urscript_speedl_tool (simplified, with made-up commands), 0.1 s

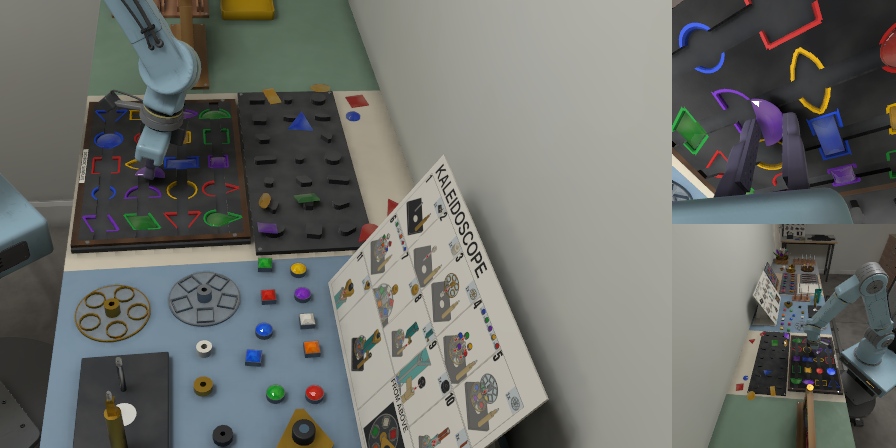R -245 829 1030, -21 98 -2, 5 3 100, 23. Base. Camera 1672, 6 68 73, 100 -8 0

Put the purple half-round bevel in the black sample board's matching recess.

speedl(in_tool([0.032, -0.056, 0.021, 0.03, 0.03, -0.38]), a=5)
rq_move(192)
set_base([0.000, 0.000, 0.00])
